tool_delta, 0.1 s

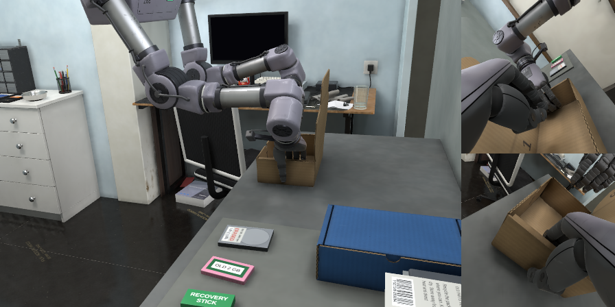R 120 431 987, 2 100 5, 23 -6 97, 12, tips 15 36 123, 22 63 125, 5 63 124, -12 63 121, -31 63 108. L 140 339 1142, -8 88 -46, 16 47 87, 0, tips 15 -45 122, 21 -55 126, 5 -50 125, -11 -51 122, -29 -52 109. Base. Camera 1297, -2 34 94, 100 5 0

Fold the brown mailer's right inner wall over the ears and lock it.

R500500494500500497505t500496501i500502500m500502500r500502500l500502500 L500500500t500498500i500502499m500500500r500500500l500499500 B500500500
